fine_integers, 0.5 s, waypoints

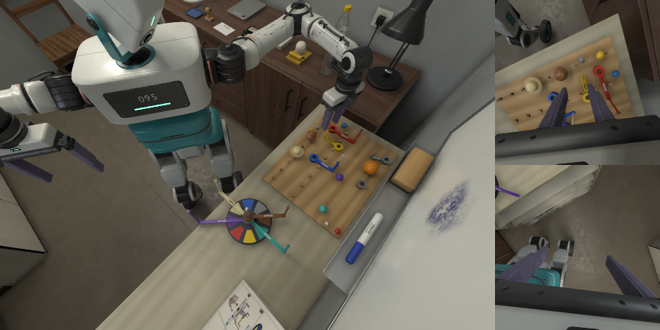R 283 -234 275, 0 0 -100, 0 -100 0, 128. L 177 570 122, 1 0 -100, -36 93 -1, 43. Base. Camera 636 200 785, -47 5 -88, 19 98 -5
28318,-23357,27513,-31404,-3,1,12800,17668,56992,12170,-5696,30766,-103,4340,0,0,0

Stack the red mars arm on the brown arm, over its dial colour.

28332,-23359,27480,-31409,0,7,12800,13744,62690,6983,-9968,30819,-492,4340,-3,1,1
